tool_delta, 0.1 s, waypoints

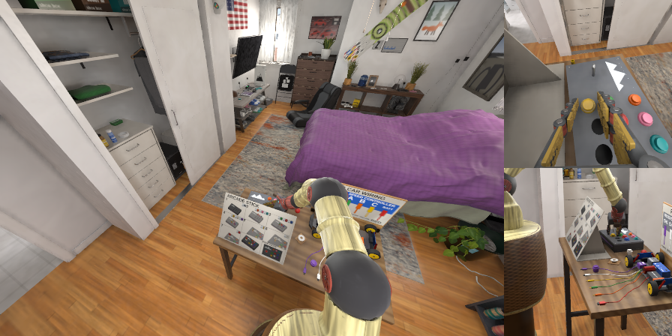R 90 936 668, -59 73 35, 50 0 86, 40. Base. Camera 1021, 0 66 76, 100 0 0

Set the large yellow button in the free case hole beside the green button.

R503499498500500500501 B500500500
